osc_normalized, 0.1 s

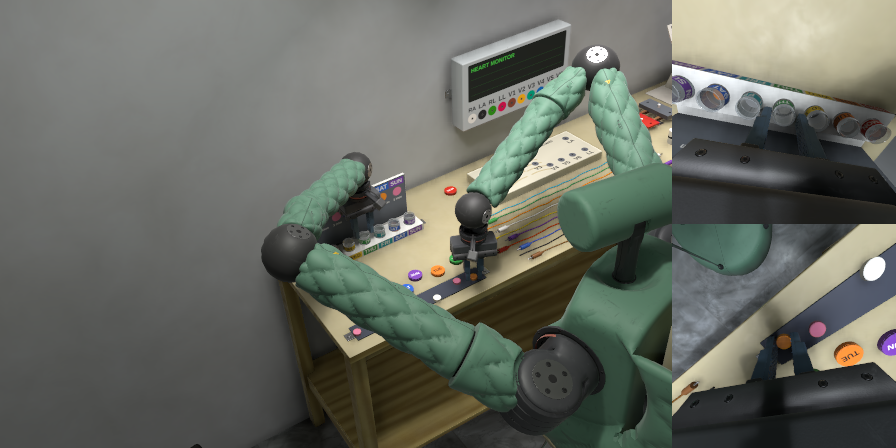R 491 -94 18, 0 1 -100, 64 76 0, 20. L 808 -10 61, -1 0 -100, 26 96 0, 35. Base. Camera -366 1003 1279, 63 -49 -61, -68 -72 -12

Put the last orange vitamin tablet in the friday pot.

[0.002, -0.005, 0.054, 0.000, 0.000, 0.000, 0.71, -0.024, 0.033, 0.033, -0.002, -0.009, 0.014, 0.37, 0.000, 0.000, 0.000]
